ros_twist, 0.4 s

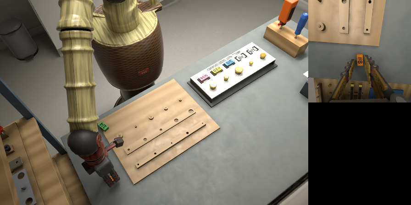R 654 -338 41, 0 0 -100, 97 22 0, 33. Base. Camera 1026 -256 891, -55 19 -81, 45 89 -9

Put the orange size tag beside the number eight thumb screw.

twist: {linear: {x: 0.003, y: -0.001, z: -0.030}, angular: {x: 0.02, y: 0.00, z: 0.00}}
gripper: {position: 0.033}
cmd_vel: {linear: {x: 0.000, y: 0.000}, angular: {z: 0.000}}
